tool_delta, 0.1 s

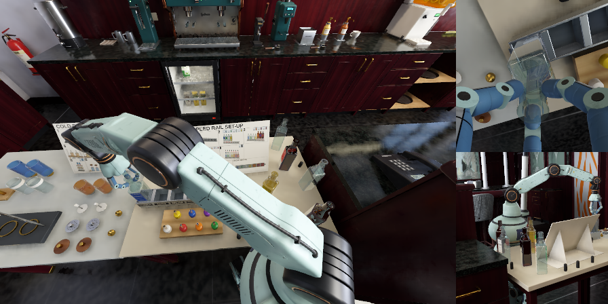R -407 568 316, 1 100 -1, 68 -2 -73, 22, tips 0 -19 145, 17 10 145, -17 10 145. Base. Camera 1552, 0 77 63, 100 0 0

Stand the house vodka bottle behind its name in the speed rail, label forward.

R500500496500500500505t500497500i502502500m497501500 B500500500
